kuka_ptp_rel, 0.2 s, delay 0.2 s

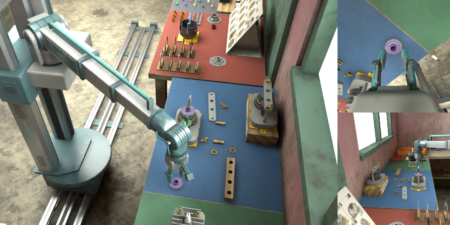R joints 36 87 167 167 0 -88 16, 691 -466 55, -1 0 -100, -79 -61 0, 39. Torso joints 628. Camera 788 -1183 1134, -12 69 -72, 99 17 0

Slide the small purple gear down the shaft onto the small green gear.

PTP_REL {A1 0.00, A2 -0.74, A3 0.3, A4 0.3, A5 0.00, A6 0.74, A7 0.00}
